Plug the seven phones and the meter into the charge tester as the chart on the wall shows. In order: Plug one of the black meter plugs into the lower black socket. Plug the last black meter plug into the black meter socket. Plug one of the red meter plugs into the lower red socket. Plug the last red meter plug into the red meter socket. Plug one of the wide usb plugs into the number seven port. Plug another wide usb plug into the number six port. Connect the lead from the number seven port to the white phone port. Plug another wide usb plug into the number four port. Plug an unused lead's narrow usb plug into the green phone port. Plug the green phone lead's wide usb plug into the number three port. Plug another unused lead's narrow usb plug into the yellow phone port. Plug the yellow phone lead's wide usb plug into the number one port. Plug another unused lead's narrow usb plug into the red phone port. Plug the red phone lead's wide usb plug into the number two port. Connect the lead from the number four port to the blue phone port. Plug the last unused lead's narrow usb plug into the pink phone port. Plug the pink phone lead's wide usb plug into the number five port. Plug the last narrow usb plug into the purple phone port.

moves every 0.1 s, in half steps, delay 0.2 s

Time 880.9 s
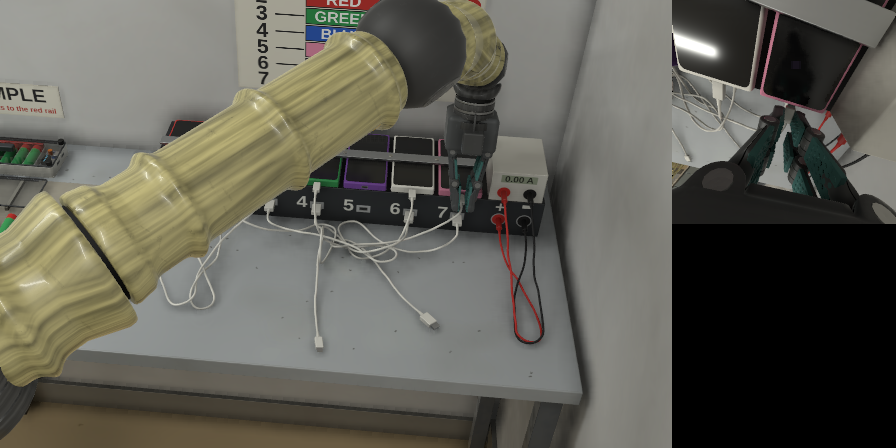C541 R562723529498597478600501493011e524610444

R500498512
R499498503
R499498498
R500498496
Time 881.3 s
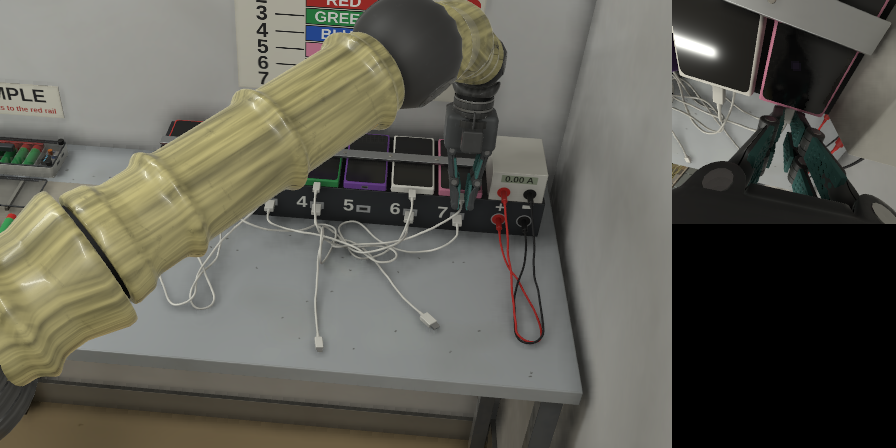C541 R562723530498598479600500493011e524609444

hold
hold
R498498501498498501512
hold
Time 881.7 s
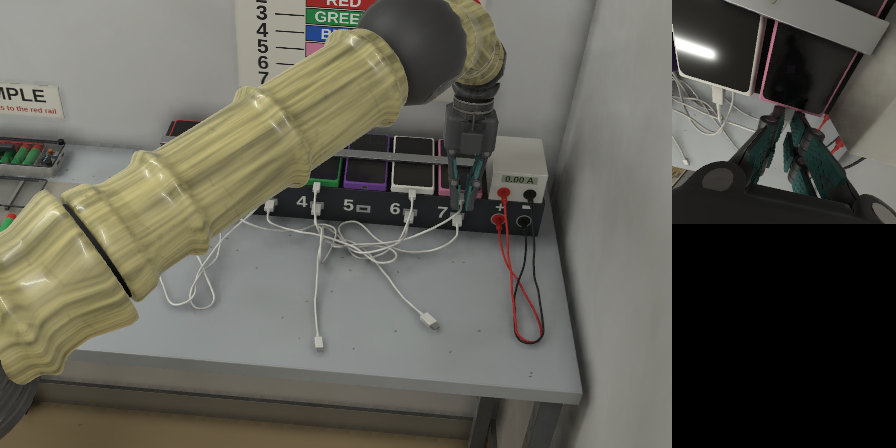C541 R562723530498598480600500493011e525608443

R497492499500500500500
R498484497500504500500
R494476487502514499500
R491474478502528499500
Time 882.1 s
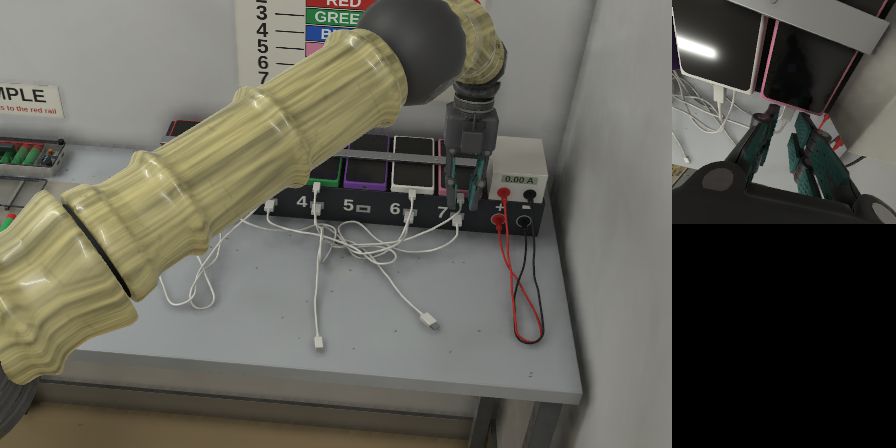C541 R562721530498598479600501492023e525608443

R484482463503548498500
R480494453503568498500e522458453
R478506446504580500503
R475514445506586498504
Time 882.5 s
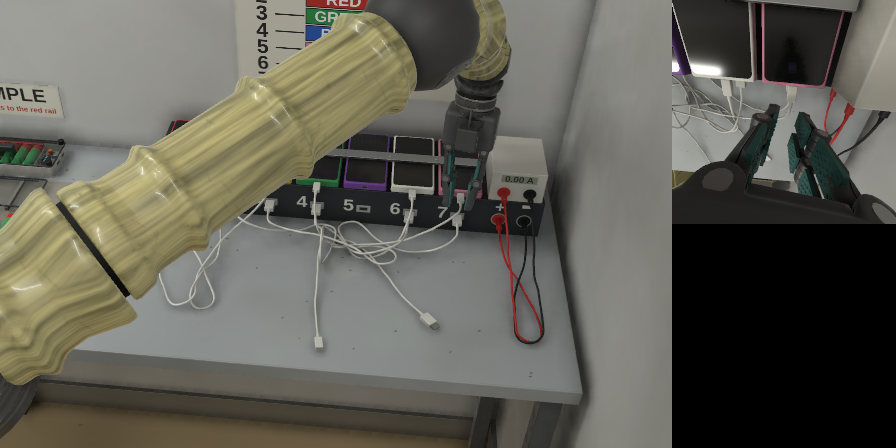C541 R559718523493598483591499459023e528599435

R474520443504586495500
R474522443502586496500e504456465
R474524443502588496500e501460471
R475528442502588496500e491456482
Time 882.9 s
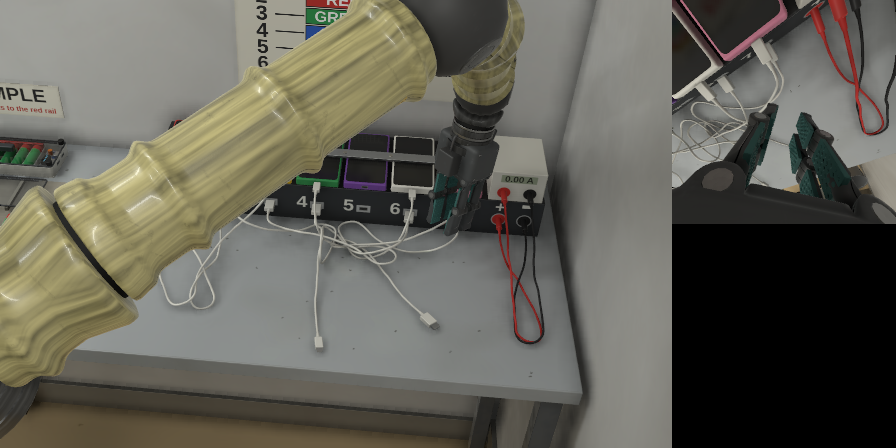C541 R553722511488599493549500413027e530589426

R477526444501586494500e481454496
R477526444500586496503
R474526443498588494500
R475526445497586495504
